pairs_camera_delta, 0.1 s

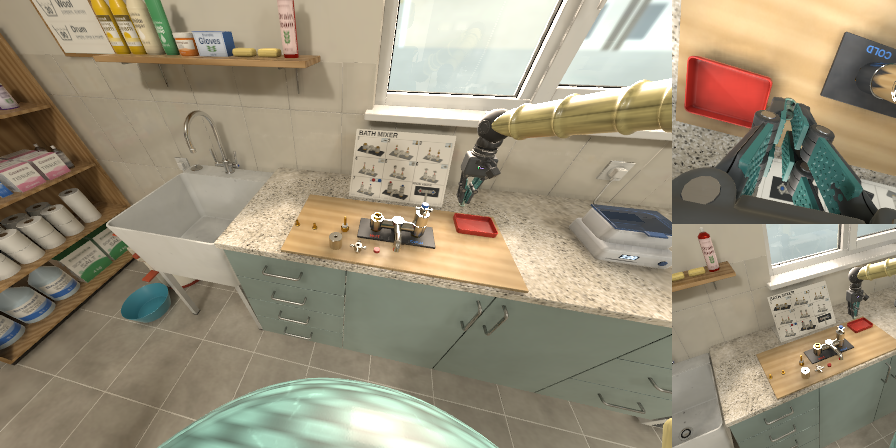R 443 -99 775, 0 75 66, -98 -14 16, 9. Base. Camera 612, 0 -75 -66

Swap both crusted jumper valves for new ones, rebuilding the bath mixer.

position x=+47 y=+21 z=+19 rotation rx=+0.2 ry=+0.2 rz=-0.2 grip=-8 | base forward=+0 left=+0 turn_left=+0.0
